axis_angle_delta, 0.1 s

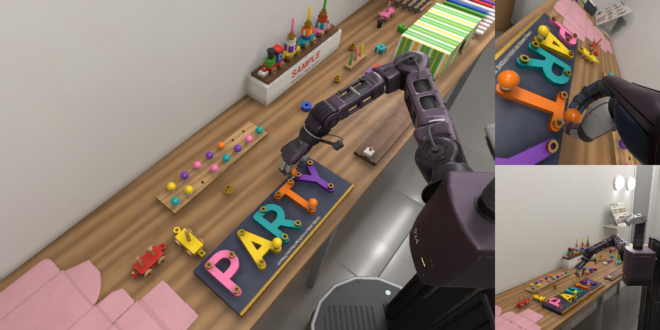R 376 -307 100, 1 0 -100, 85 53 0, 19, tips 13 22 104, 20 53 105, 6 54 105, -8 36 47, -18 35 43. Base. Camera 486 366 994, 2 -61 -79, -100 -3 -1

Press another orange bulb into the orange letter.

position: 0.2 0.0 0.0; gripper: 0.4; thumb: 0.2 1.4 -0.4; index: -0.1 -0.7 -0.2; middle: 0.0 -0.6 -0.3; ring: 0.0 0.0 0.0; little: 0.0 0.0 0.0
base: 0.0 0.0 0.0
